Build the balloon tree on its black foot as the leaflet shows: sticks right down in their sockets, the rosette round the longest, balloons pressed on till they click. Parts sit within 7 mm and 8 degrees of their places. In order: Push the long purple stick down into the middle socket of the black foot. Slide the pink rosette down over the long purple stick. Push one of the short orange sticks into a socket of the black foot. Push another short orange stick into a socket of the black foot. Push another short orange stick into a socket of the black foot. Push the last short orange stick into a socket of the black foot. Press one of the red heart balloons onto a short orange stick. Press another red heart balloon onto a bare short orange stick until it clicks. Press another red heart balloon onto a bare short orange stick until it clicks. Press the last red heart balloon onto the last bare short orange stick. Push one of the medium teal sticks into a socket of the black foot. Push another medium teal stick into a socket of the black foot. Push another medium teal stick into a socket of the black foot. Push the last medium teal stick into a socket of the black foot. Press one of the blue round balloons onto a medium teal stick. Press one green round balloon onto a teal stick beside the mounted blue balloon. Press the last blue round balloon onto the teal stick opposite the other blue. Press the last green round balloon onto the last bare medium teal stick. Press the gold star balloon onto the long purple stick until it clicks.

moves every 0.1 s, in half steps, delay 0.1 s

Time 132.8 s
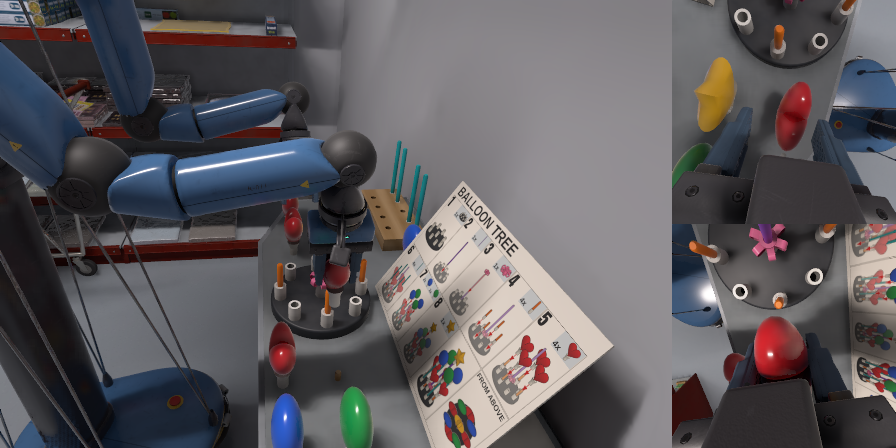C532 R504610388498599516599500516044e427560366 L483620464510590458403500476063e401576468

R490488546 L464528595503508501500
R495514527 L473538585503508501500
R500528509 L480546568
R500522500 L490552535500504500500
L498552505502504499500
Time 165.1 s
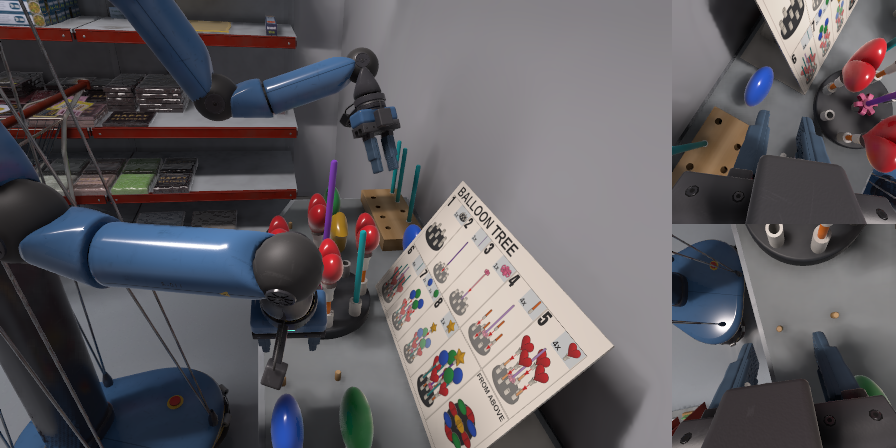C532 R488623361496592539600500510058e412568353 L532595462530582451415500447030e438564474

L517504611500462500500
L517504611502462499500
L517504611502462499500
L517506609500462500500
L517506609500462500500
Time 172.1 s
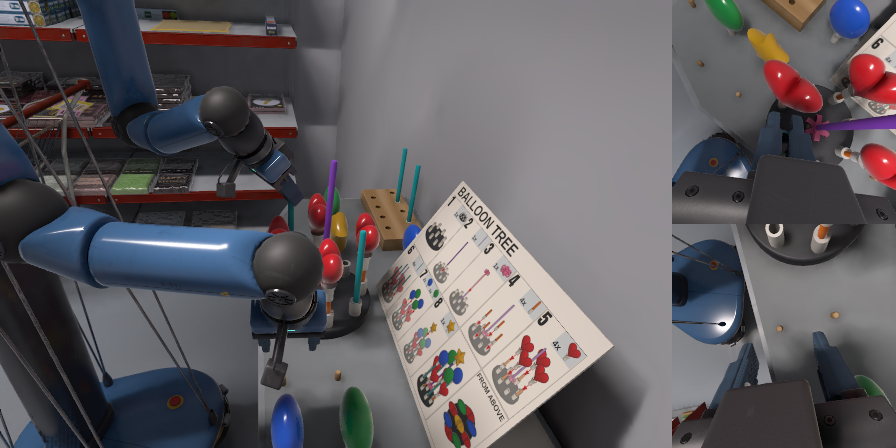C532 R488623361496592539600500510058e412568353 L484599431544582536563500423010e401576459

L500508500
L500510500
L500510500
L500510500
L500510500
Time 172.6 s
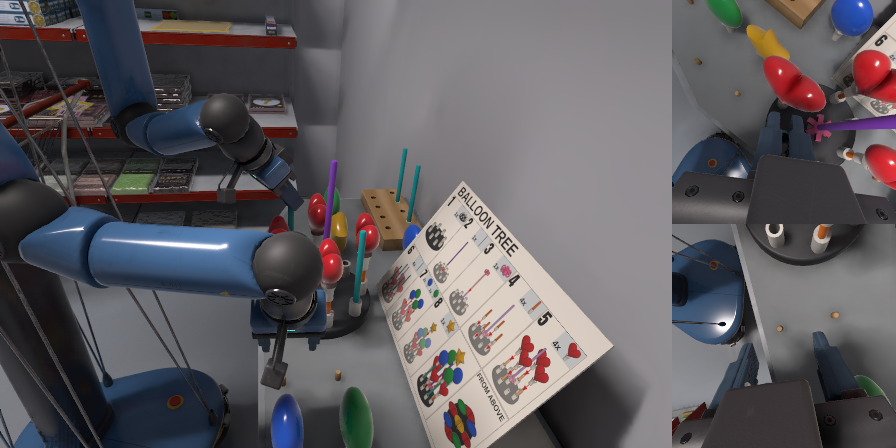C532 R488623361496592539600500510058e412568353 L484602431544582536563500423010e400576459

L499510498
L497510499
L498508501
hold
L500500500
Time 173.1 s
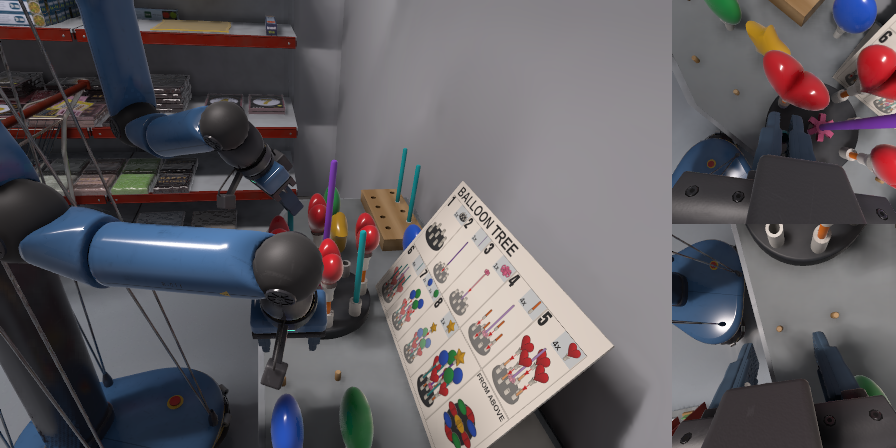C532 R488623361496592539600500510058e412568353 L484605431544582536563500423010e400576460

hold
hold
L500500500500500500520
hold
hold
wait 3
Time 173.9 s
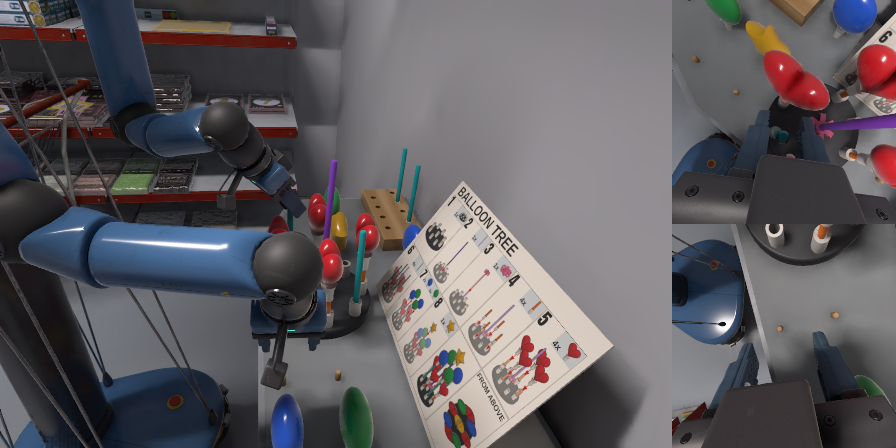C532 R488623361496592539600500510058e412568353 L484605430544582536563500423030e400576460

L500490500
L500472500
L504456505
L516452515500504500500
L534460531502508499500
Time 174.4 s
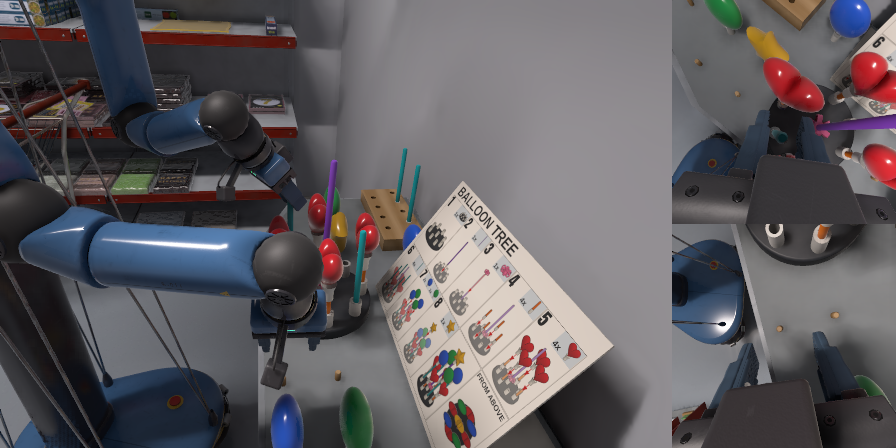C532 R488623361496592539600500510058e412568353 L485599431544582536563500422030e401576459

L554476550502512499500
L569490565501516497500
L576500571501518497500
L578504574503518497500
L578506574503518497500
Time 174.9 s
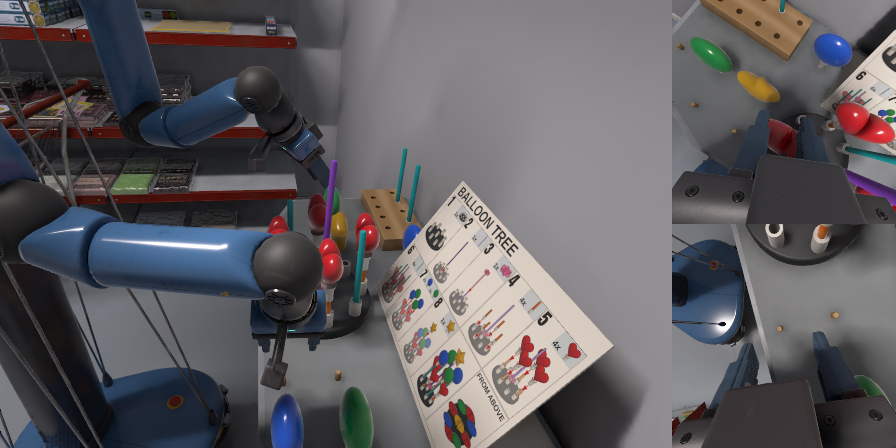C532 R488623361496592539600500510058e412568353 L500594444549581531553500415030e405575460

L579508572503518497500
L579508572503518497500
L580508574500518496500
L580510574500520496500
L579510572501520497500
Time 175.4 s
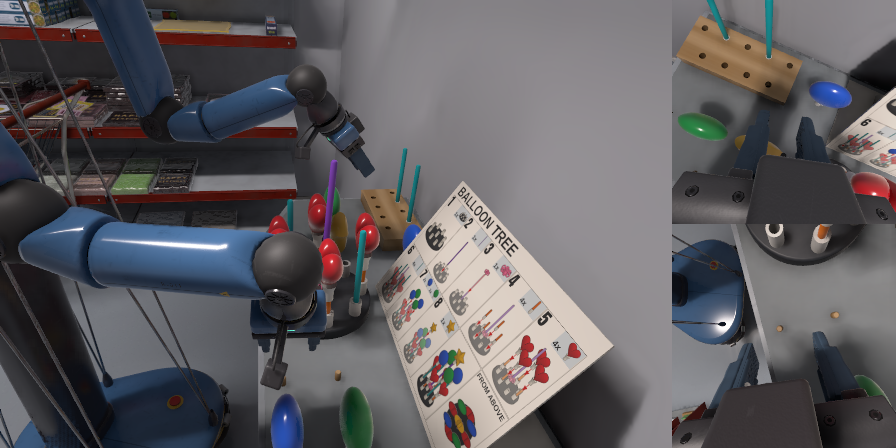C532 R488623361496592539600500510058e412568353 L522596464556579523538500408030e414574462

L579510572501518497500
L578512570502518495500
L580516569502518495500
L576522560501514497500
L567532546499510498500
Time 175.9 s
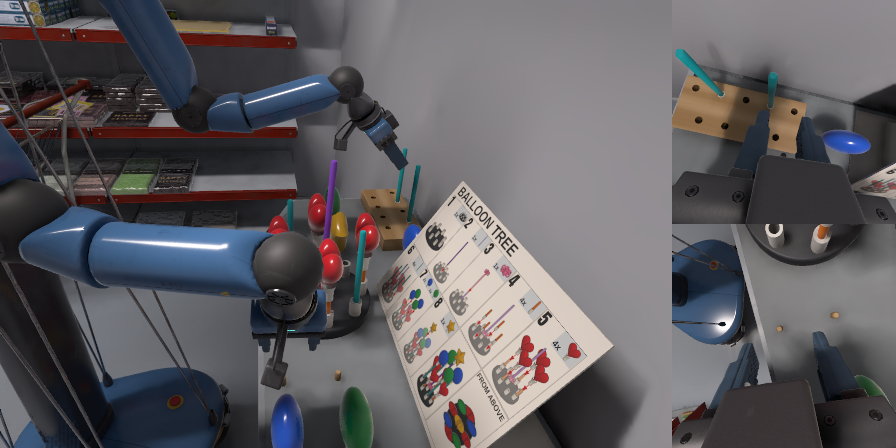C532 R488623361496592539600500510058e412568353 L545599483562577514521500402030e430568469

L553538529499506498500
L538536511
L523526503
L508512499
hold
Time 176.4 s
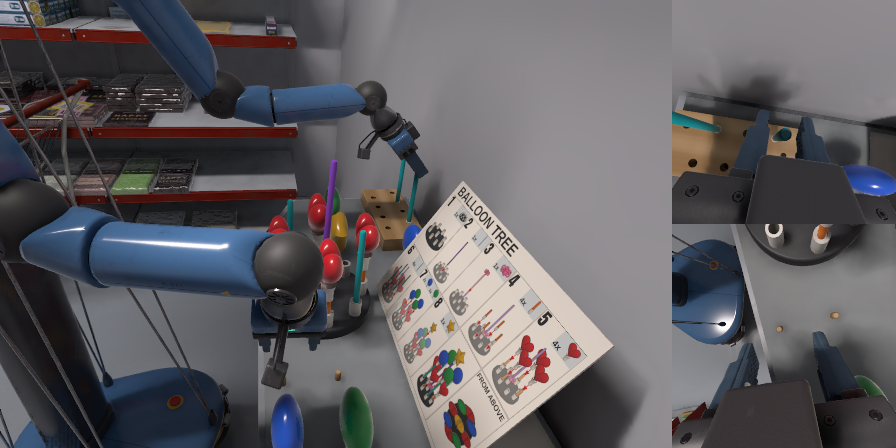C532 R488623361496592539600500510058e412568353 L558608490563577511517500401030e442562473

hold
hold
L500500500500500500470
hold
hold
hold
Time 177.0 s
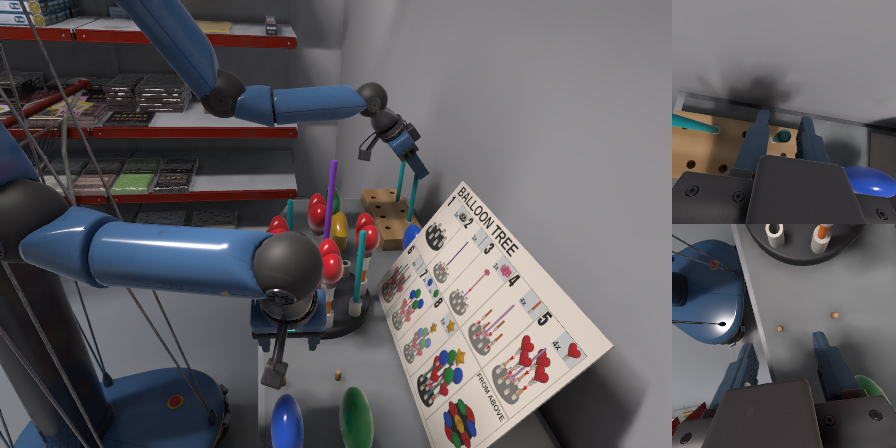C532 R488623361496592539600500510058e412568353 L558608490563577511517500401030e442562473

hold
hold
L500490500
L500472500
L499456498
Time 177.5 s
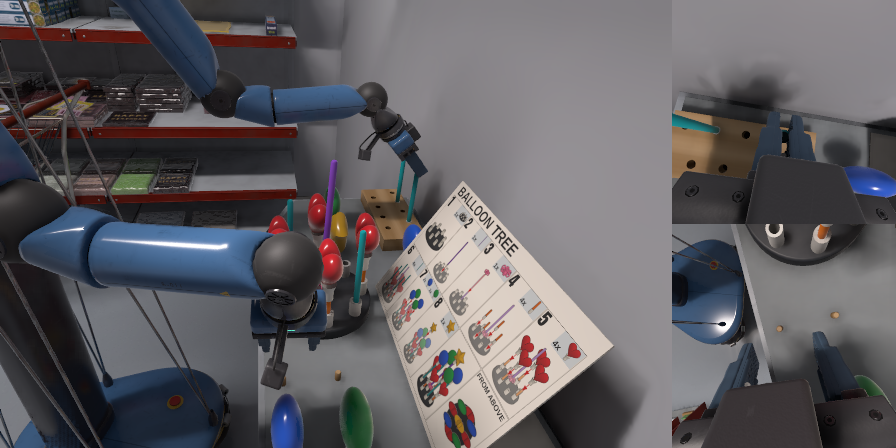C532 R488623361496592539600500510058e412568353 L558607490563577511517500401010e442562473

L497446497500502500500
L490446487500506500500
L478450471500514500500
L463460449500522500500
L450470428500530500500
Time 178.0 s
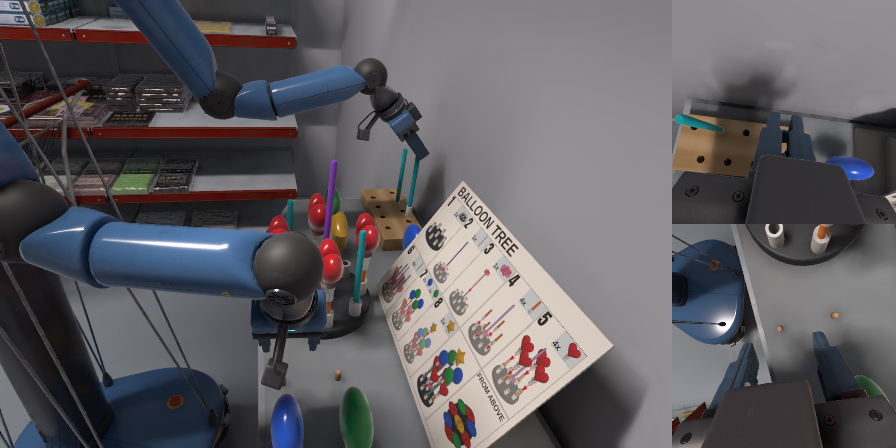C532 R488623361496592539600500510058e412568353 L556594487564577507511500401010e440563472

L441480415500536500500
L437484410500538500500
L434488409498538501500
L434488409498538501500
L435488411500540500500
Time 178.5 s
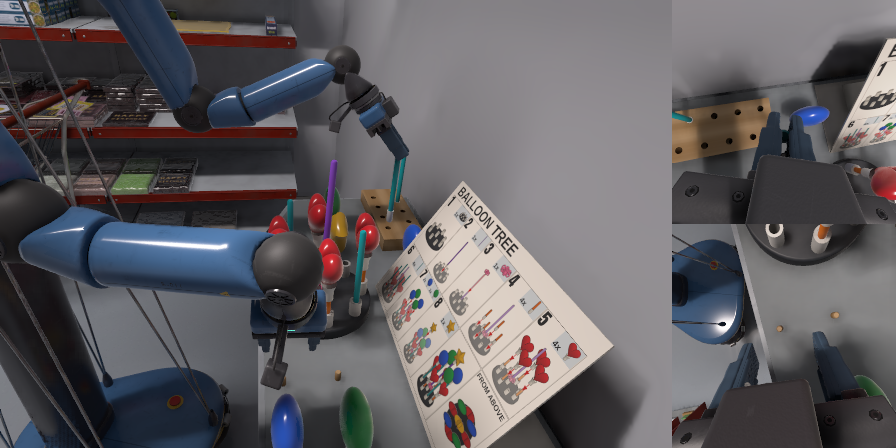C532 R488623361496592539600500510058e412568353 L539588465563577487480500402010e427570468

L434490409500540500500
L434492409498540501500
L436494413498538501500
L443504423500532500500
L456520437500526500500
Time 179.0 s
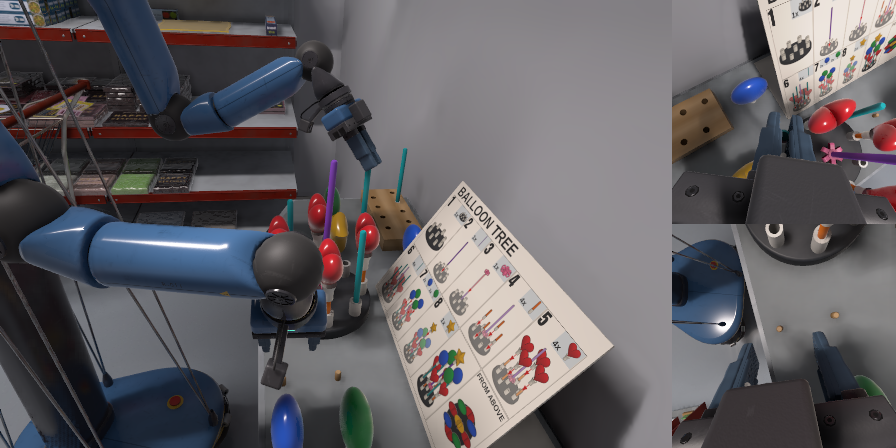C532 R488623361496592539600500510058e412568353 L521586442554577466446500416010e416573465

L472532458498518501500
L486542480498510501500
L498536495
L500516500
hold
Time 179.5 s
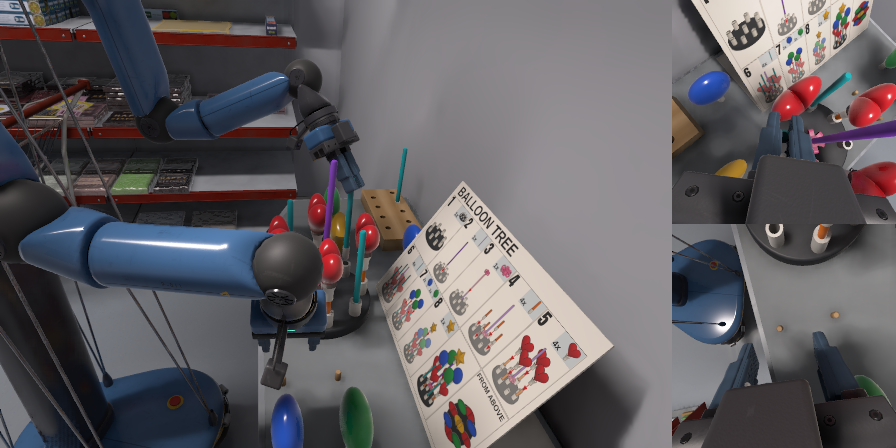C532 R488623361496592539600500510058e412568353 L514594432549577458435500424010e410575464

hold
hold
L499502498
L500504500
L500508500
L500508500
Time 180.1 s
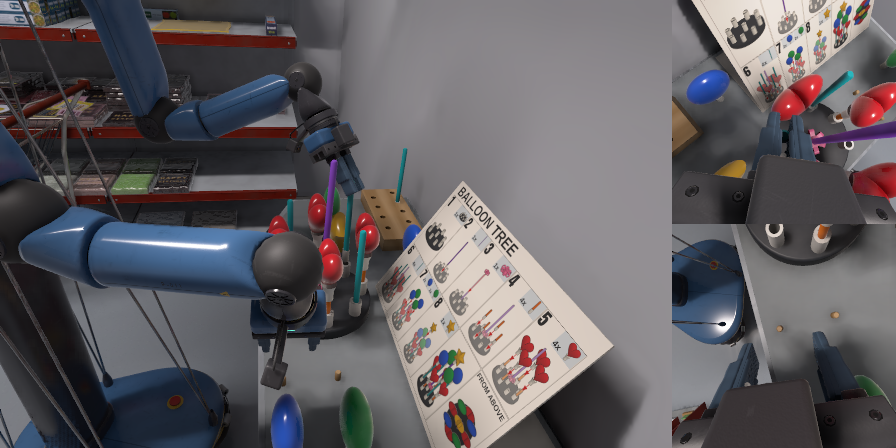C532 R488623361496592539600500510058e412568353 L514595432549577458435500424010e410575464

L500510500
L500510500
L498510501
L498510501
L500510500
